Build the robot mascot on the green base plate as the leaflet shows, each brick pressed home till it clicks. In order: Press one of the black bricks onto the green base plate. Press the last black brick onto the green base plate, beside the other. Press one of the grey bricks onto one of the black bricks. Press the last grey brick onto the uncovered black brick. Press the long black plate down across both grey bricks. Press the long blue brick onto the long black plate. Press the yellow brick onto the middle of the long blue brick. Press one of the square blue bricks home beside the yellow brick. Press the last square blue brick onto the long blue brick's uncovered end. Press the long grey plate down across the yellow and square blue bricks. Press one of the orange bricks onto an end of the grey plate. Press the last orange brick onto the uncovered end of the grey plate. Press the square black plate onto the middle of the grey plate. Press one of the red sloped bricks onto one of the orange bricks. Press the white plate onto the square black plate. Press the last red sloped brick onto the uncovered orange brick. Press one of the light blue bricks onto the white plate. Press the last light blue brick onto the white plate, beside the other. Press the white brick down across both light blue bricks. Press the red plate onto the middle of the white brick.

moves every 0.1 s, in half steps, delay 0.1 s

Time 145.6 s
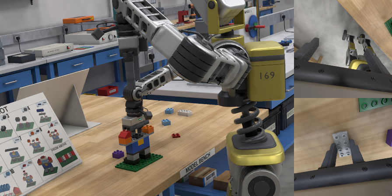C513 R478657711500600500439500421031e531586757 L486565572500600500509500600110e522543518

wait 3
R500498500
R500486500
R500470500
R501450499500492500500
R502440496500484500500
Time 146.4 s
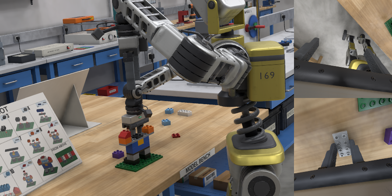C513 R478654711500600500439500421030e531585757 L486565572500600500509500600110e522543518

R499444493500474500500
R500458492500466500500
R502468490500464500500
R500470489500464500500
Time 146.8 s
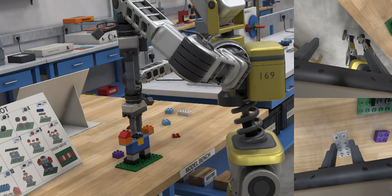C513 R479642709499600500457500410030e531581759 L486565572500600500509500600110e522543518

R499470487499462499500
R500470486499462499500
R501468483500464500500
R501460477500464500500
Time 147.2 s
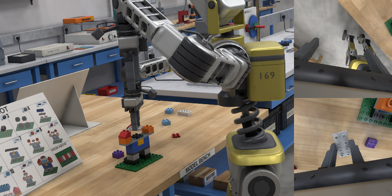C513 R479636707500600500480500402030e530579758 L486565572500600500509500600110e522543518

R504446466501462499500
R504438455500462500500e465476486
R503444445500462500500e458480479
R503458442500464500500
